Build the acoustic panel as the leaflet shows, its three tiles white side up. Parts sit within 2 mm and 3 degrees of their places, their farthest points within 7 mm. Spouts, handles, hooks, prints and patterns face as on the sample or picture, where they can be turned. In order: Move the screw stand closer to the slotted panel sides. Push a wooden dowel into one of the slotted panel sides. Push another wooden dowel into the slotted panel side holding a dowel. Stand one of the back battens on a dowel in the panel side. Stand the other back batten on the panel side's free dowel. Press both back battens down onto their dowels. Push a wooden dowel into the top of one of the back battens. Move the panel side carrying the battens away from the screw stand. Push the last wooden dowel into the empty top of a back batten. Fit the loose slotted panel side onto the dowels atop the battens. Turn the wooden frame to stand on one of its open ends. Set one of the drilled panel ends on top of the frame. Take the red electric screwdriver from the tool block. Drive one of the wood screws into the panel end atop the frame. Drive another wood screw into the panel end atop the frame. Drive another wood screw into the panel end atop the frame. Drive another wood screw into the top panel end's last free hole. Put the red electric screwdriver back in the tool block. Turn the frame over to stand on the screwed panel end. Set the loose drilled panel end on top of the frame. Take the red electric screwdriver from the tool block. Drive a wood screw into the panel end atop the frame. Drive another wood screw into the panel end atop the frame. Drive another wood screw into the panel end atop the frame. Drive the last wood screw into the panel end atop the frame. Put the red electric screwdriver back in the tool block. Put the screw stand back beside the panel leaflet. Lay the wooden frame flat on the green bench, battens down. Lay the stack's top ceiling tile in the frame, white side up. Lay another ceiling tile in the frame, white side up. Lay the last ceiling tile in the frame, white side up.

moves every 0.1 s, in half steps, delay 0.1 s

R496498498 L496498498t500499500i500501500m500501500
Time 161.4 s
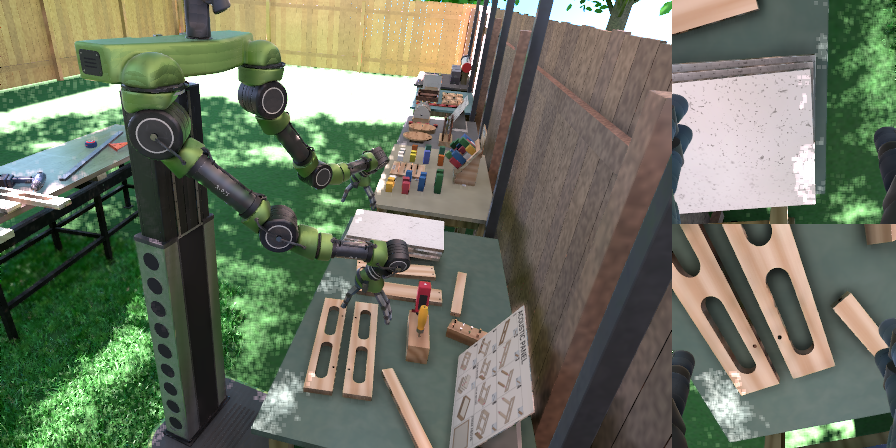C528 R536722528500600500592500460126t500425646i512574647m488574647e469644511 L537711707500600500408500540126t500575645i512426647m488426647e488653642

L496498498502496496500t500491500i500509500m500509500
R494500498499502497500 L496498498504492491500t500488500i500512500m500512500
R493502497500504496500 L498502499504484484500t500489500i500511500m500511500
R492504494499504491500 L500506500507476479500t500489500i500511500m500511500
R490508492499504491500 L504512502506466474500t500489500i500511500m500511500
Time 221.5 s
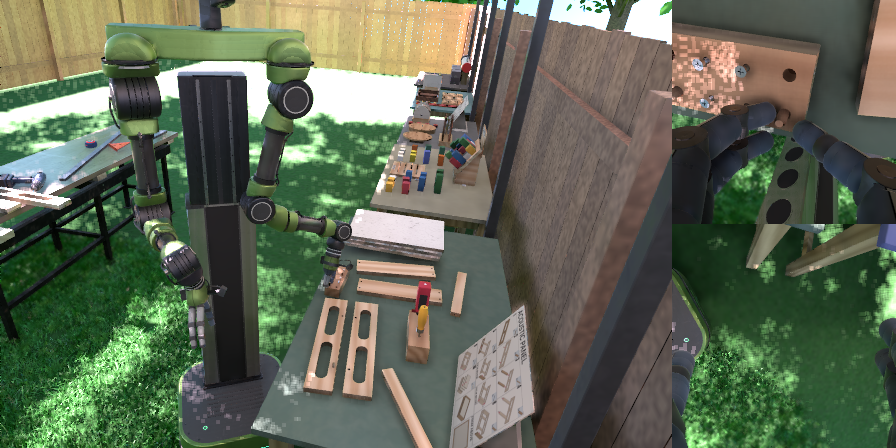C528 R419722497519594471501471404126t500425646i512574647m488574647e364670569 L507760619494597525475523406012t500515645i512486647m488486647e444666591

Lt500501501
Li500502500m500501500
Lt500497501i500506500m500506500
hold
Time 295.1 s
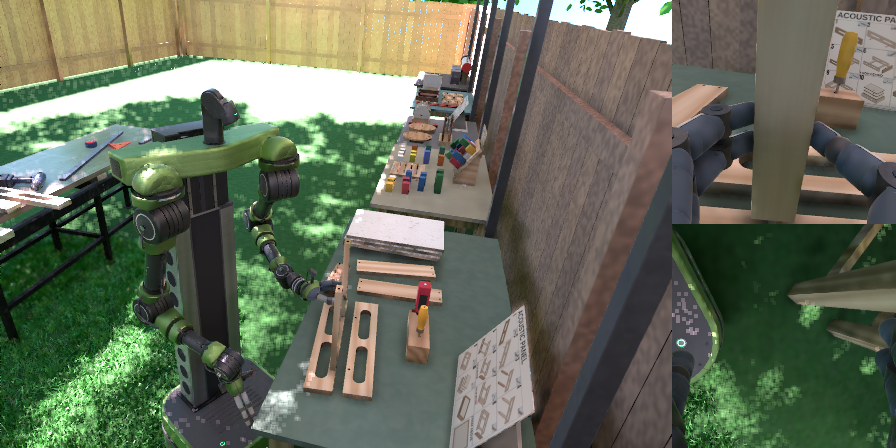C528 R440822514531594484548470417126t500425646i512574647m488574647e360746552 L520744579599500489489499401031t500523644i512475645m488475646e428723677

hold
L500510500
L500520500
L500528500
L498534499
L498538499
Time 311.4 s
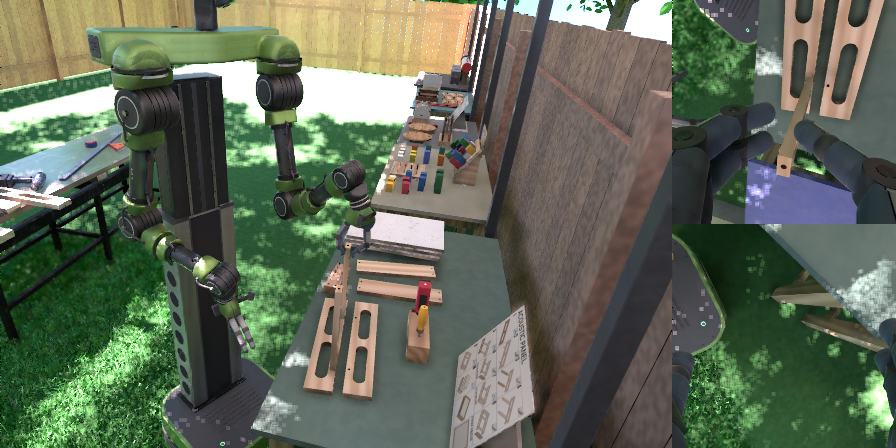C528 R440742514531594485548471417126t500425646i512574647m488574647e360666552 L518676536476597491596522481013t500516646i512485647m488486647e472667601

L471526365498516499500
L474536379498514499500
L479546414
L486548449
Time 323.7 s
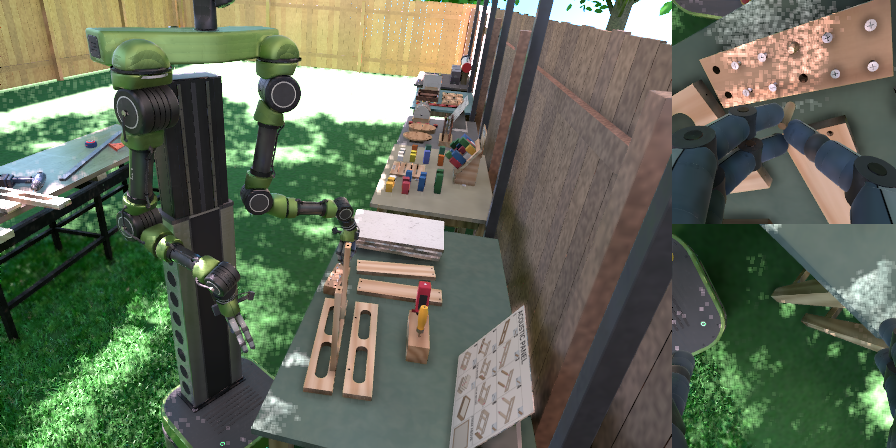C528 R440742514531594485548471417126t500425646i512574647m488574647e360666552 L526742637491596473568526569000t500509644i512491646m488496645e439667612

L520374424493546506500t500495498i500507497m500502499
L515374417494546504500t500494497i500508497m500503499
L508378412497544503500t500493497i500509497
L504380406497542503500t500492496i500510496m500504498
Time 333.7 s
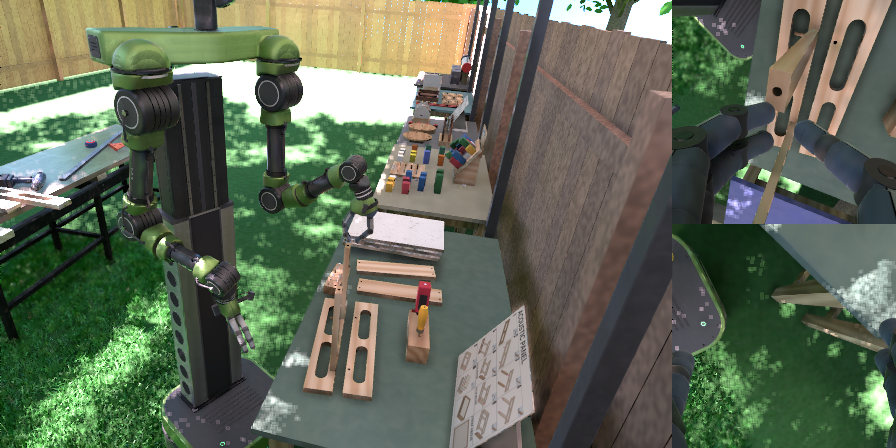C528 R440742514531594485548471417126t500425646i512574647m488574647e360666552 L525686576477597488597523494013t500516645i512485647m488486647e455670620

L496528500
L496528500
L494528500
L496526500
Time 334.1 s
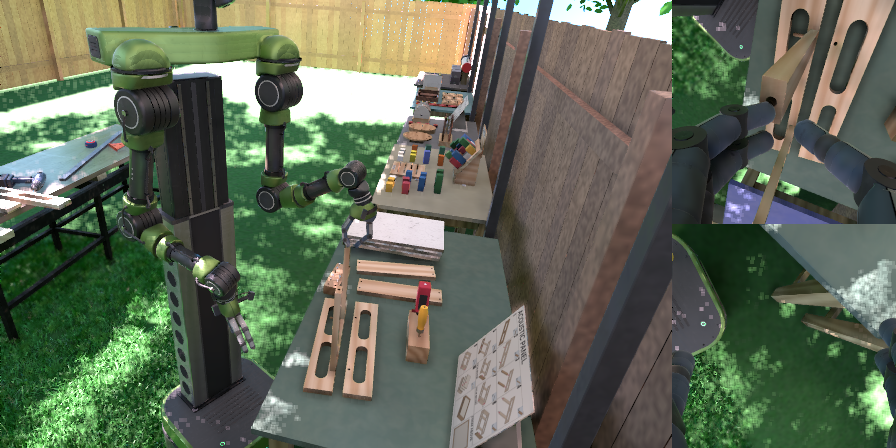C528 R440742514531594485548471417126t500425646i512574647m488574647e360666552 L525689576477597488597523494013t500516645i512485647m488486647e453669622

L496524500
L496524500
hold
L500522500i500498504
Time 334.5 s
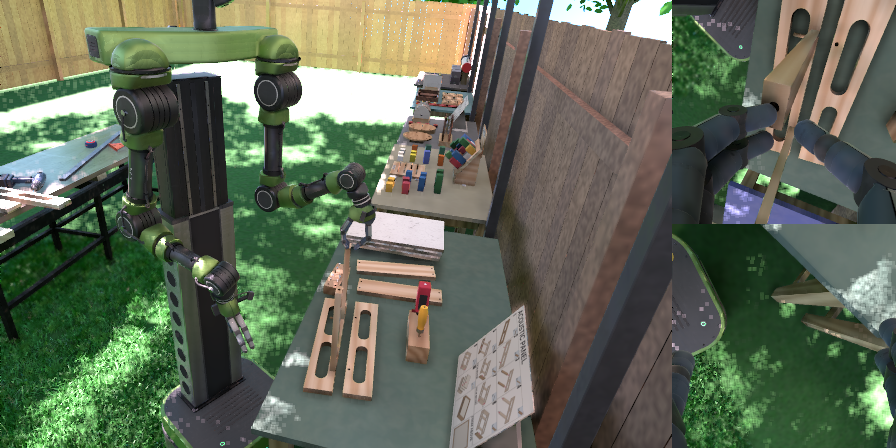C528 R440742514531594485548470417126t500425646i512574647m488574647e360665552 L524690576477597488597522494012t500516645i512487643m488486647e452669622

Li500497505
Li500496506
Li500495506
Li500494507
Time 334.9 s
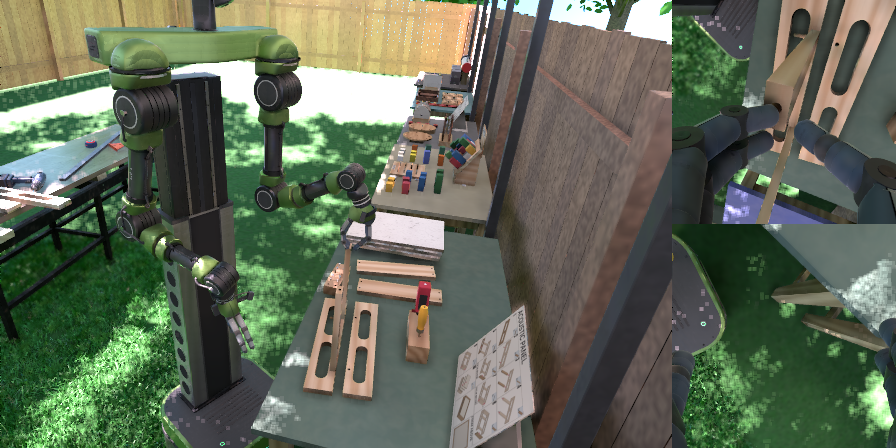C528 R440742514531594485548470417126t500425646i512574647m488574647e360666552 L524690576477597488597522495012t500516645i512488644m488486647e453669622

L499526502
L499530502i500494507
Li500494506
hold
Li500494507
Li500493507
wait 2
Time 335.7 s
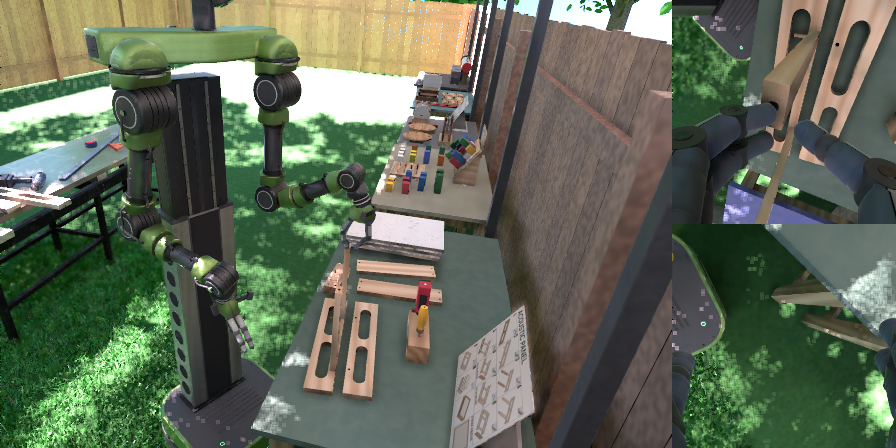C528 R440742514531594485548470417126t500425646i512574647m488574647e360666552 L524690576477597488597523494013t500516645i512486646m488486647e453669621

L498518499i500493506
L497504501i500492506
L498488499
L498474499
L497460501
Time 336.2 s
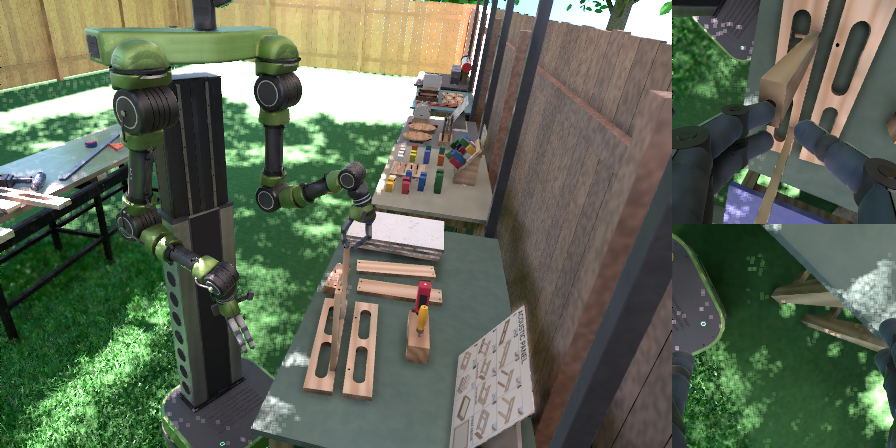C528 R440742514531594485548471417126t500425646i512574647m488574647e360666552 L525689576476596488597523495014t500516645i512484649m488486647e454670621

L496450500i500496501
L495448502i500504497
L496454500i500506496
L497468501i500505496
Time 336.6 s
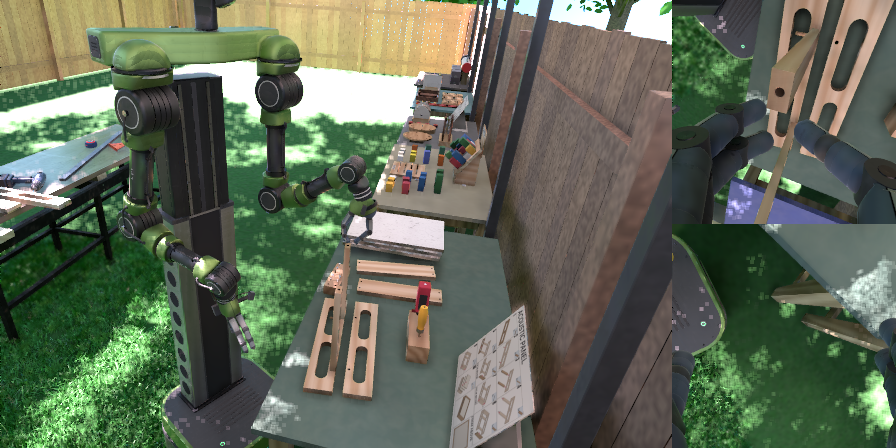C528 R440741514531594485548471417126t500425646i512574647m488574647e360666552 L524682576477597488597522494015t500516645i512481650m488486647e456670620

hold
Li500501499
hold
hold
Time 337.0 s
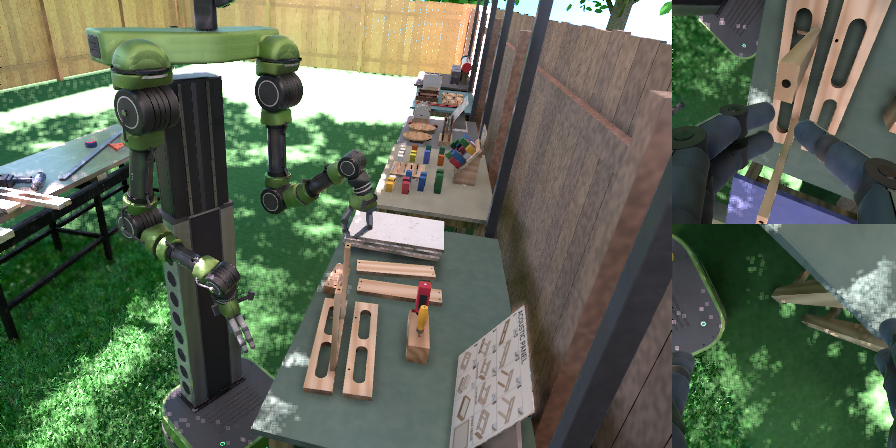C528 R440741514531594485548471417126t500425646i512574647m488574647e360666552 L524679576477597488597522494014t500516645i512485647m488486647e458670619

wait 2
L501512503
L505522504500502500500
L505532504
L503534503
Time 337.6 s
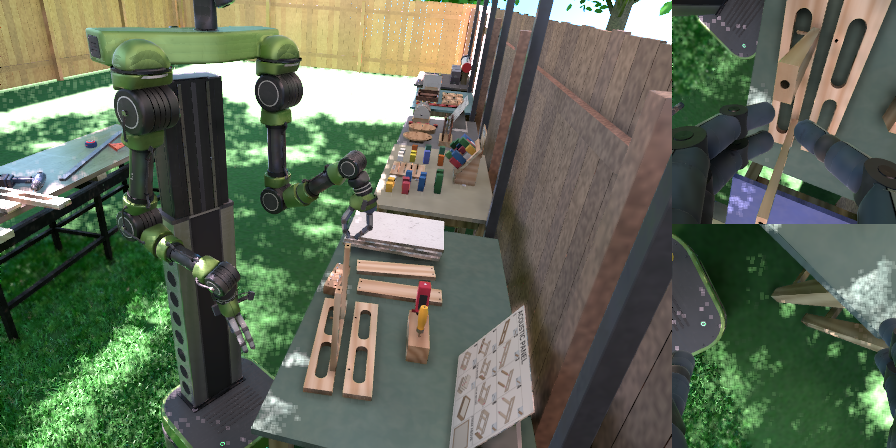C528 R440742514531594485548471417126t500425646i512574647m488574647e360666552 L525682576477597488597523494014t500516645i512485647m488486647e457670619

L499534502500500500500
L497532501
L496530500
L496528500
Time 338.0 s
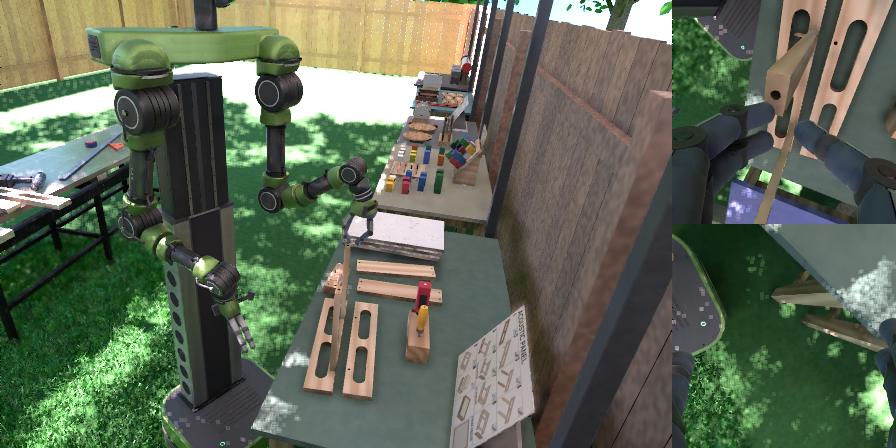C528 R440742514531594485548471417126t500425646i512574647m488574647e360666552 L525686576477596488597523494014t500516645i512485647m488486647e454669621

L496528500
L496526500
L496526500500500500500
L496524500
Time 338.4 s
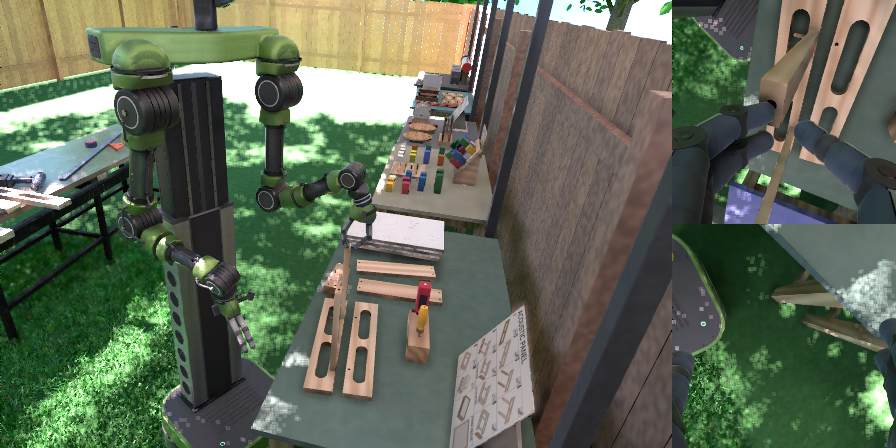C528 R440741514531594485548471417126t500425646i512574647m488574647e360665552 L525690576477597488597523494013t500516645i512485646m488486647e453669622

L496524500
hold
L500522500i500498503
Li500497504
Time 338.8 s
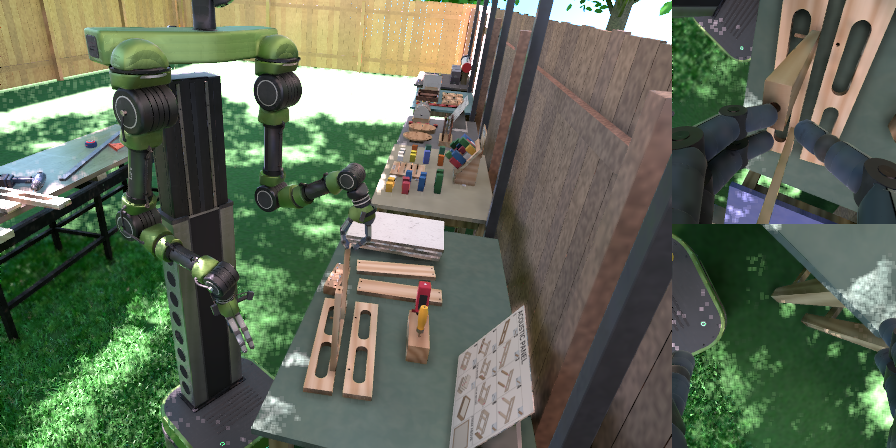C528 R440742514531594485548470417126t500425646i512574647m488574647e360665552 L524690576477597488597523494012t500516645i512487643m488486647e453669622

Li500497505
Li500497506
L499518502i500496506
L499506502i500496506
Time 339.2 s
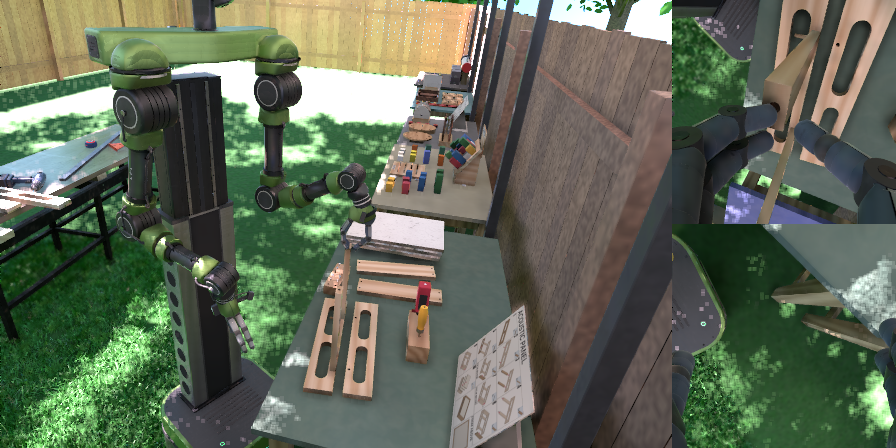C528 R440742514531594485548470417126t500425646i512574647m488574647e360666552 L524690576476596488597523494013t500516645i512486644m488486647e453669621

L499492502i500496506
L500476500
L498460499500500500500i500496504
L497452501
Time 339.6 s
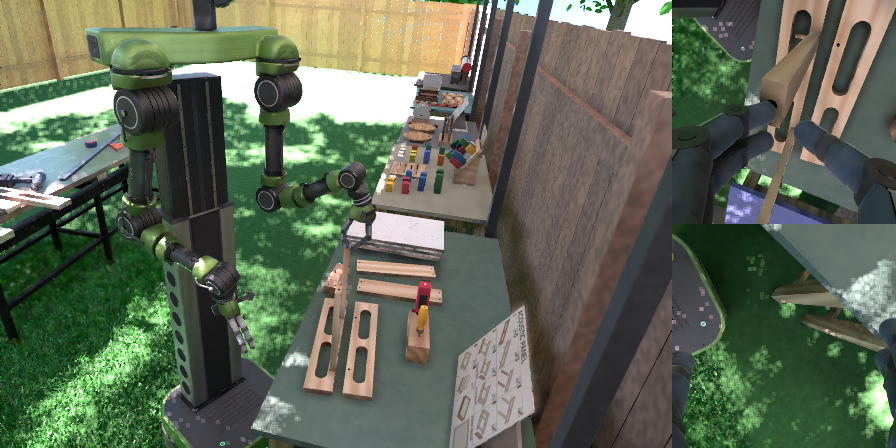C528 R440742514531594485548471417126t500425646i512574647m488574647e360666552 L525688576476596488597523494014t500516645i512483650m488486647e454670621

L495452502i500501498
L495466502500502500500i500503497
Li500502497
Li500501498
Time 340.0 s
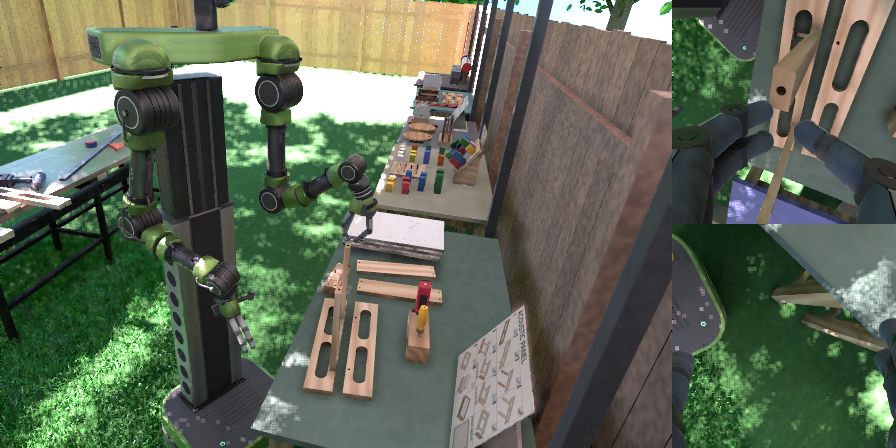C528 R440741514531594485548471417126t500425646i512574647m488574647e360666552 L524682576476596489597523494014t500516645i512485648m488486647e457670619

hold
hold
B499499500
L497498501 B493494500
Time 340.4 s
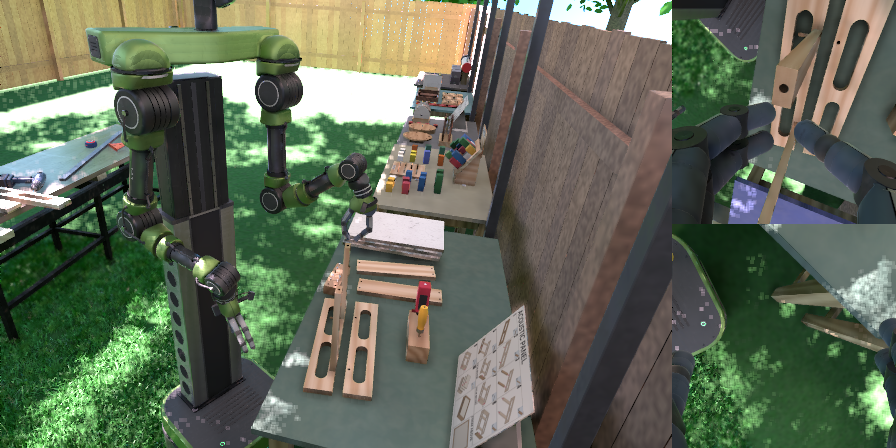C528 R440742514531594485548471417126t500425646i512574647m488574647e360666552 L524682576476596489597523493013t500516645i512485647m488486647e457670619

L497498501 B481485499
B468475498
B461469498
B461469498
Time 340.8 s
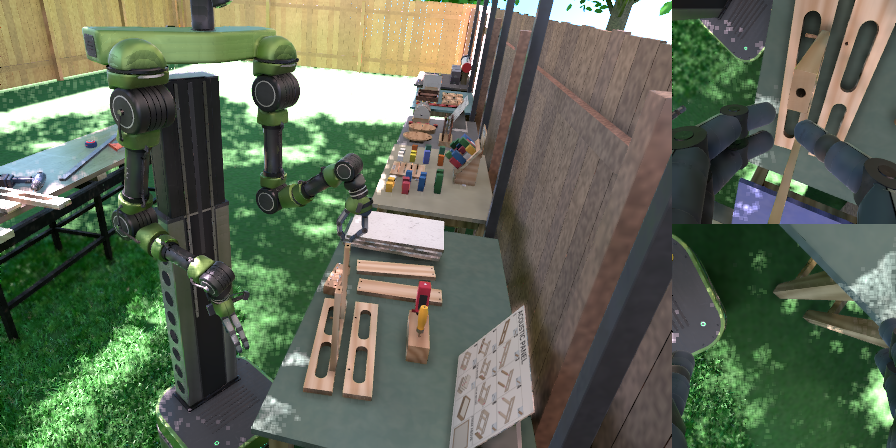C528 R430742515530594484548471417126t500425646i512574647m488574647e345665554 L515682576475596489597524493013t500516645i512485647m488486647e443670621

B468474499
B480484499
hold
hold
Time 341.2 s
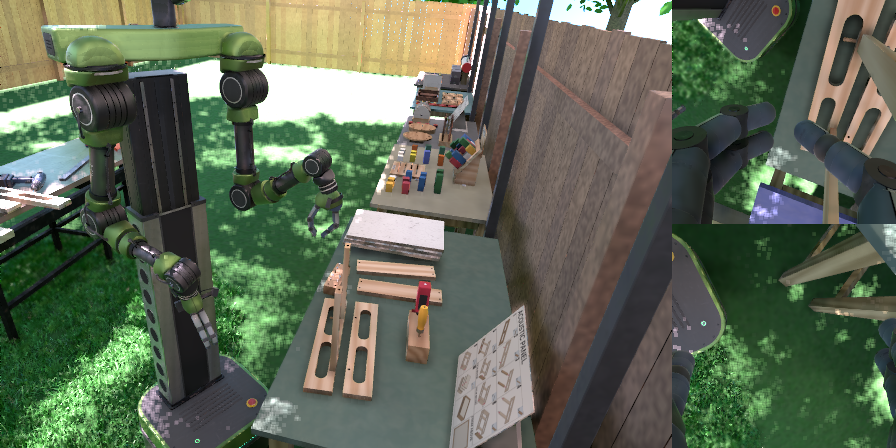C528 R411741516532593484547470417126t500425646i512574647m488574647e334666554 L495680577477597489597522492013t500516645i512485647m488486647e431670621

hold
hold
hold
hold
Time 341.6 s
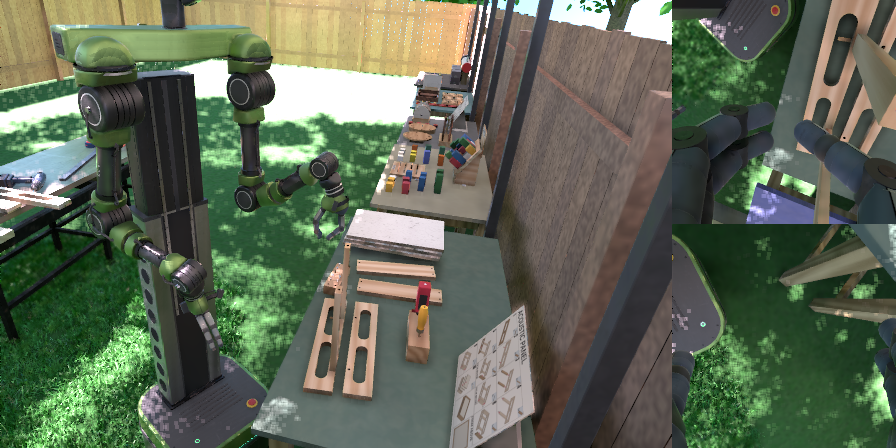C528 R416742515530594484548471417126t500425646i512574647m488574647e335666554 L501682577475596489597524492013t500516645i512485647m488486647e432670621

hold
hold
hold
hold
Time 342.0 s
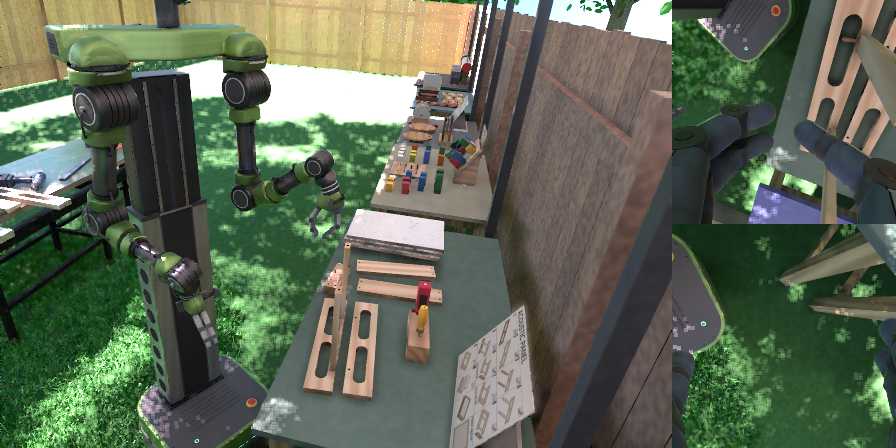C528 R414741516531594484548470417126t500425646i512574647m488574647e334666554 L498681577476596489597523492013t500516645i512485647m488486647e432670621

hold
hold
hold
hold
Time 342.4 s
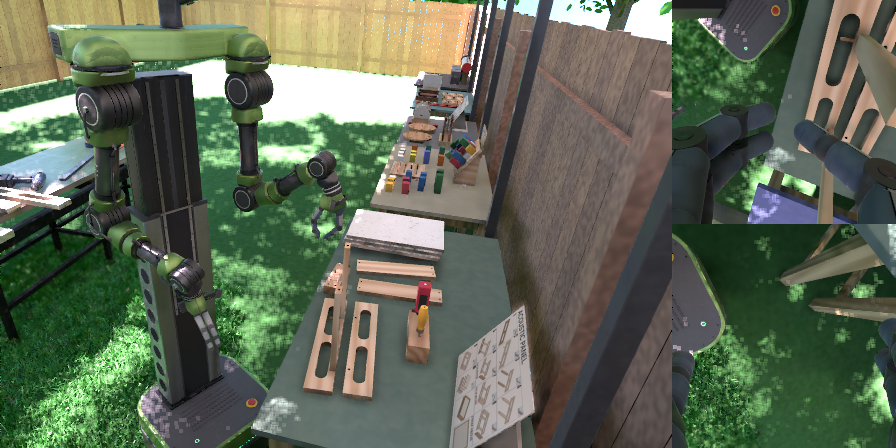C528 R415742516531594484548471417126t500425646i512574647m488574647e334666554 L499682577476596489597524492013t500516645i512485647m488486647e432670621

L498502504500492500500
L502508510500484500500
L507524529500472500500
L510540550500464500500
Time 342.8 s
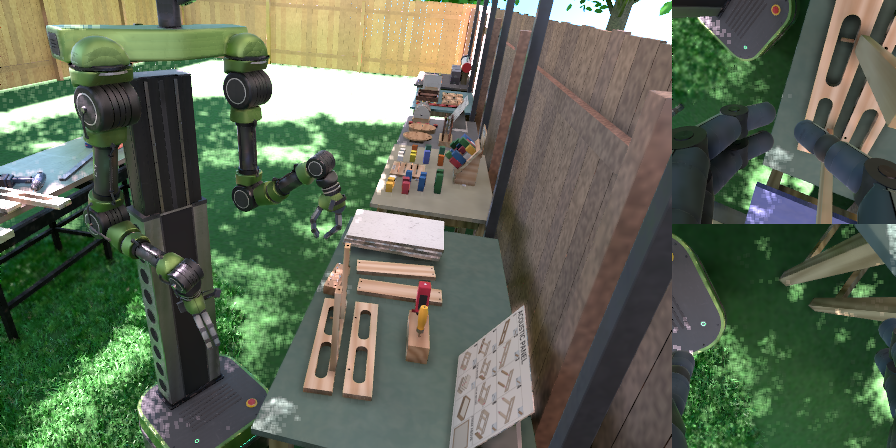C528 R414742516531594484548471417126t500425646i512574647m488574647e334666554 L499682578476596488597523497013t500516645i512485647m488486647e431670621

L514562575500456500500
L520578593501454498500
L522590604501454498500
L524594609501456498500
